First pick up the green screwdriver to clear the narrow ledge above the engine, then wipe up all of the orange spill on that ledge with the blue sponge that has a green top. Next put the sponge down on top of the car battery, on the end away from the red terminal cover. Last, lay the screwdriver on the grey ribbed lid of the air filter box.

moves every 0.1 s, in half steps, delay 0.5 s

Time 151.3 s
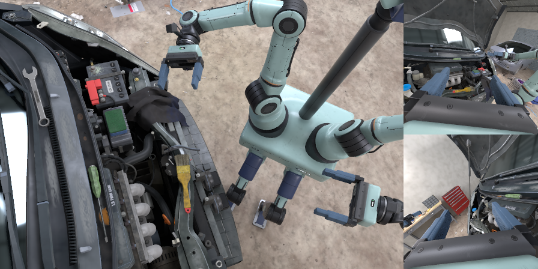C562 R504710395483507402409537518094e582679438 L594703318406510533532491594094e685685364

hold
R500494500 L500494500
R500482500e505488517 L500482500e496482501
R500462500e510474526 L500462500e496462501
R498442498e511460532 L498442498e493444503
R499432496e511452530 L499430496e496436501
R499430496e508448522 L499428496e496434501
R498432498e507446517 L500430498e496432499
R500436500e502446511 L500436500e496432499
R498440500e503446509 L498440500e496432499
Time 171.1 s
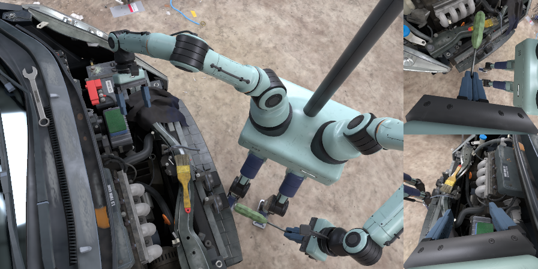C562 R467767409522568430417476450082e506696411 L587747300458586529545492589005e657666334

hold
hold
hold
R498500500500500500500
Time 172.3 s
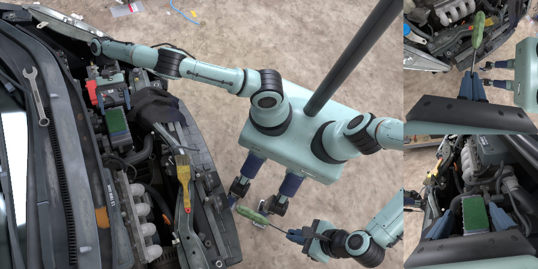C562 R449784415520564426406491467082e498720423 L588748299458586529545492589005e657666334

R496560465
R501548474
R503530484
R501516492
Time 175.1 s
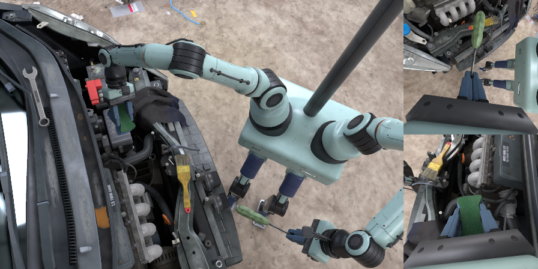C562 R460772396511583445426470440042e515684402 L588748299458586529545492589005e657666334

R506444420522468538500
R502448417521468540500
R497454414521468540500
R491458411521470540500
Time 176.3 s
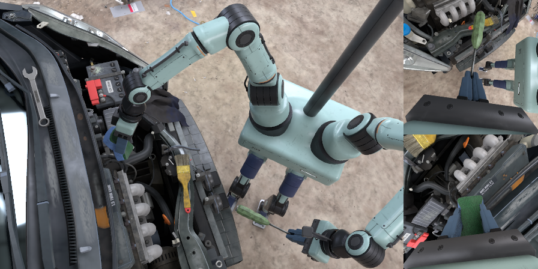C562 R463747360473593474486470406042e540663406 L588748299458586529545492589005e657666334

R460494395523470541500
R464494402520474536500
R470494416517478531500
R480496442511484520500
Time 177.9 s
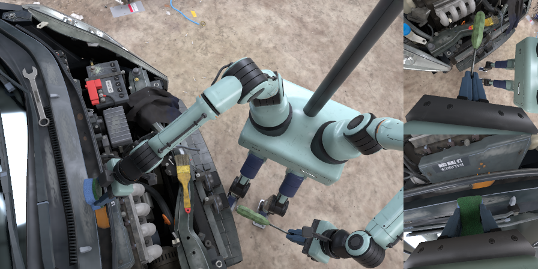C562 R451744323439577480530500405042e544672375 L588748299458586529545492589005e657666334

R509534473
R515520462
R517510452500504500500
R518508446
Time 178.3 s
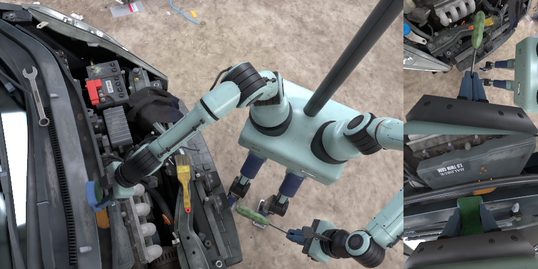C562 R451752324439577480530500405042e543675371 L588748299458586529545492589005e657666334

R518506442500504498500
R518504444500504498500
R515504448
R514504454498504498500
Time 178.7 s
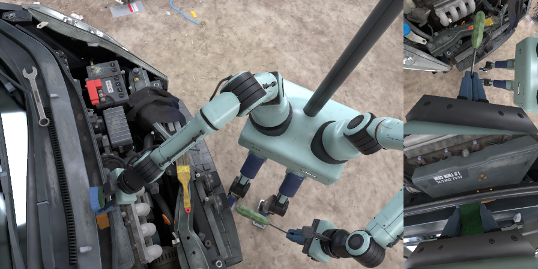C562 R452757321438576481529500404042e544677368 L588747299458586529545492589005e657666334

R513504464
hold
R505504493
R501504508498498498500
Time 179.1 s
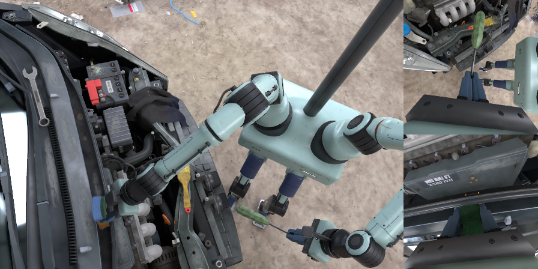C562 R455758313438576483527501404042e547681361 L588748299458586529545492589005e657666334

R496504524498496498500
R494504535500494498500
R490506545500494498500
R487506549
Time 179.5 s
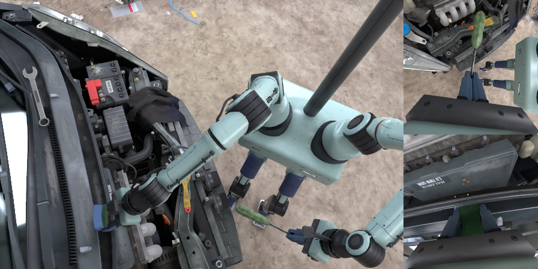C562 R456758309437576484525501403042e548683359 L588748299458586529545492589005e657666334

R485504552500496498500
R482504554
R482496554502498498500
R483484550
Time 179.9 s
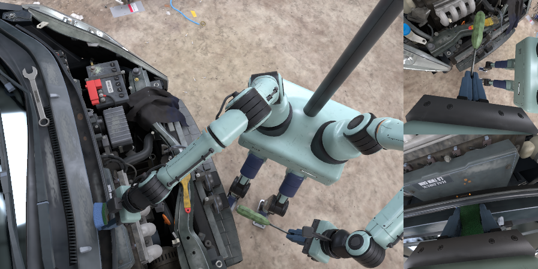C562 R456757311438576483526500404042e547681361 L588748299458586529545492589005e657666334

R485454540
R487428528502500500500
R489412514500500500500
R495416505
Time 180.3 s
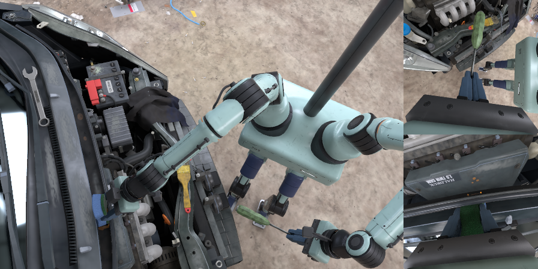C562 R454757317438576481529499404042e545678366 L588748299458586529545492589005e657666334

R495440503
hold
hold
hold
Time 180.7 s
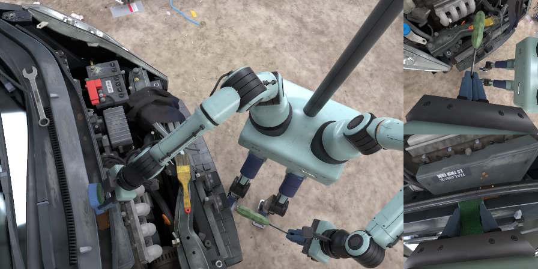C562 R451751324439577481530500405042e544673373 L588748299458586529545492589005e657666334

hold
hold
R501504531507494497500
R503508565516488493500
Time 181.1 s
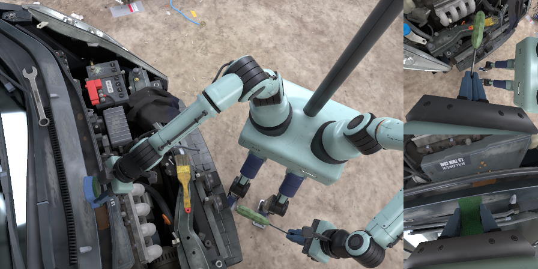C562 R451742325439577481530500405042e544671376 L588748299458586529545492589005e657666334

R505512609527480486500
R506514637533474484500
R507514654540470483500
R508516662540468481500
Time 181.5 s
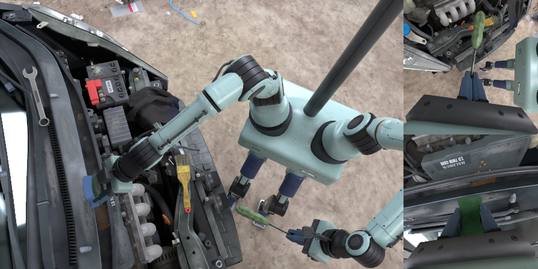C562 R451742325439577481530500405042e544671376 L588748299458586529545492589005e657666334

R508516664542468479500
R508516664542468479500
R506518663542468479500
R501522665542468481500
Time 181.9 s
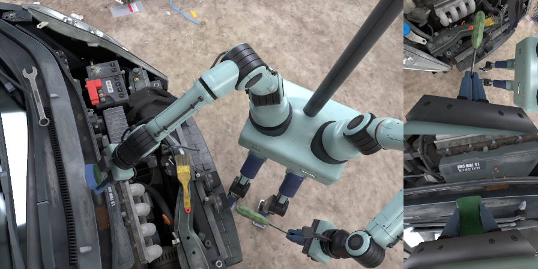C562 R451743340445582486539510409042e541667388 L588748299458586529545492589005e657666334

R498526662542468481500
R492530661542468481500
R488534660542468479500
R484540660542468479500
